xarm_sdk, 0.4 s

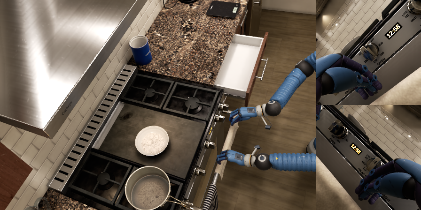R 890 -252 798, 56 -26 -79, 71 -33 62, 0, tips 15 43 142, 26 47 144, 4 49 145, -11 46 137. L 1067 -76 796, 48 -40 -78, -61 49 -62, 0, tips 15 -47 141, 26 -46 145, 3 -47 145, -11 -46 138. Camera 1418 565 2310, -9 -61 -79, -92 36 -17
right.set_servo_cartesian([890.2, -251.9, 798.1, 141.8, -0.2, 65.2])
right.set_gripper_position(0)
right.move_thumb(14.6, 43.3, 142.1)
right.move_index(26.2, 47.1, 144.3)
right.move_middle(4.1, 48.9, 144.7)
right.move_ring(-10.7, 45.9, 137.1)
left.set_servo_cartesian([1066.9, -75.9, 796.0, -141.6, -0.3, -129.1])
left.set_gripper_position(0)
left.move_thumb(14.8, -46.8, 141.3)
left.move_index(26.5, -45.9, 145.0)
left.move_middle(3.3, -46.7, 144.6)
left.move_ring(-10.5, -45.6, 137.6)

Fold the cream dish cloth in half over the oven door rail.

right.set_servo_cartesian([893.7, -253.6, 801.5, 141.8, -0.2, 65.2])
right.move_thumb(12.8, 35.6, 141.0)
right.move_index(26.4, 46.3, 143.4)
right.move_middle(3.1, 47.3, 144.2)
right.move_ring(-10.7, 46.0, 137.1)
left.set_servo_cartesian([1069.7, -78.5, 799.8, -141.6, -0.3, -129.0])
left.move_thumb(13.3, -36.9, 140.6)
left.move_index(26.3, -46.3, 145.0)
left.move_middle(2.6, -46.8, 144.5)
left.move_ring(-10.5, -45.7, 137.6)
